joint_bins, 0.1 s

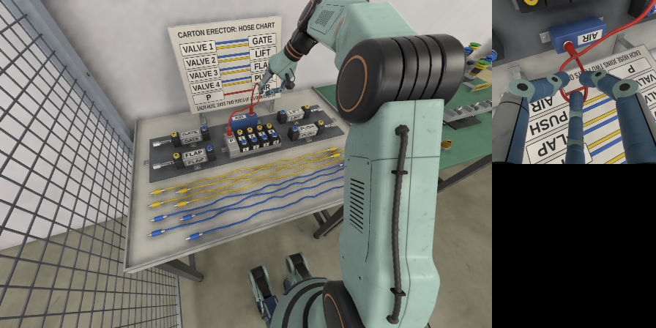R joints 16 27 62 31 70 -78, 627 -63 189, 32 37 -87, 50 71 49, 17, tips 0 -15 147, 14 8 147, -15 12 147. Torso joints 161. Base. Head -17 53. Camera 51 188 553, 58 -18 -80, -29 -96 0

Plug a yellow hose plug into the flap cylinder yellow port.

131 126 123 128 135 129 28 128 128 128 128 128 128 128 128 128 128 128 128 128 128 128
